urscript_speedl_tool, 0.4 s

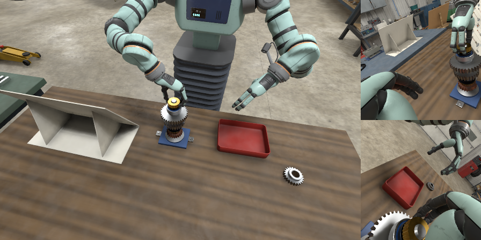R -17 418 447, 0 100 0, 96 0 -27, 31, tips 13 16 104, 20 59 105, 3 61 105. L 206 395 435, -34 90 26, 61 0 79, 67, tips 13 1 105, 18 -79 105, 3 -80 105. Base. Camera 625, 1 76 65, 100 -1 0

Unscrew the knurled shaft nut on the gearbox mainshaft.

speedl(in_tool([-0.001, 0.000, 0.000, 0.00, 0.00, 0.00]), a=5) # right
rq_move(150) # right
set_thumb([0.002, -0.090, 0.035]) # right
set_index([0.010, 0.061, 0.023]) # right
set_middle([-0.002, 0.041, 0.015]) # right
speedl(in_tool([0.000, -0.001, 0.000, 0.00, 0.00, 0.00]), a=5) # left
rq_move(39) # left
set_thumb([0.000, 0.000, 0.000]) # left
set_index([0.000, 0.000, 0.000]) # left
set_middle([0.000, 0.000, 0.000]) # left
set_base([0.000, 0.000, 0.000])
